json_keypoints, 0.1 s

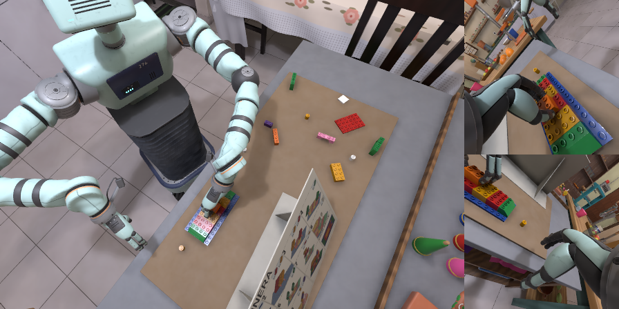R 542 -290 90, 0 0 -100, 100 0 0, 76, tips 12 -5 104, 17 84 105, 4 84 105. L 616 -60 57, -2 0 -100, -30 96 0, 26, tips 13 -20 104, 18 -58 105, 3 -58 105. Base. Camera 833 -95 819, -38 23 -90, 63 78 -6
{"right": {"points": [542.4, -290.1, 210.4, 494.0, -290.5, 90.5, 590.5, -290.1, 90.4], "thumb": [12.4, -5.1, 104.3], "index": [17.3, 83.9, 105.3], "middle": [3.5, 84.0, 105.1]}, "left": {"points": [618.3, -59.6, 177.3, 609.6, -38.4, 57.3, 623.1, -81.9, 57.3], "thumb": [13.4, -19.6, 104.3], "index": [18.2, -57.7, 105.2], "middle": [3.2, -58.0, 104.9]}, "base": [0.0, 0.0, 0.000]}

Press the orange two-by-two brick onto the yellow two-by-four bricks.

{"right": {"points": [542.7, -290.2, 210.1, 494.1, -290.6, 90.2, 590.8, -290.1, 90.0], "thumb": [12.4, -5.3, 104.2], "index": [17.4, 84.2, 105.3], "middle": [3.4, 84.3, 105.1]}, "left": {"points": [618.1, -59.5, 168.8, 611.6, -44.9, 48.8, 620.7, -74.6, 48.7], "thumb": [15.9, -47.5, 94.4], "index": [17.3, -40.6, 99.9], "middle": [3.6, -47.4, 101.2]}}
